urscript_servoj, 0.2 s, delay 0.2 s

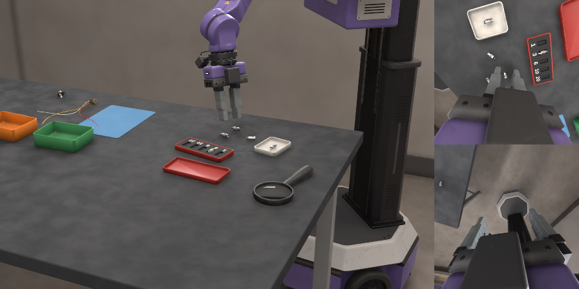R joints 142 6 62 90 116 92 -143, 422 39 309, 0 0 -100, 0 -100 0, 94. L joints 112 -16 -43 81 57 -58 83, 547 429 65, -6 25 -97, 97 25 1, 26. Torso joints 716. Camera 943 1837 628, -23 -89 -40, -97 25 0
servoj([2.4730, 0.1033, 1.0750, 1.5758, 2.0228, 1.6020, -2.5006]) # right
rq_move(0) # right
servoj([1.9487, -0.2844, -0.7557, 1.4199, 1.0005, -1.0103, 1.4513]) # left
rq_move(183) # left
set_torso([0.716])

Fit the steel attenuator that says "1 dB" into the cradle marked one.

servoj([2.4721, 0.1036, 1.0748, 1.5774, 2.0226, 1.5990, -2.4983]) # right
servoj([2.0034, -0.2661, -0.5934, 1.4732, 0.8547, -1.0642, 2.1189]) # left
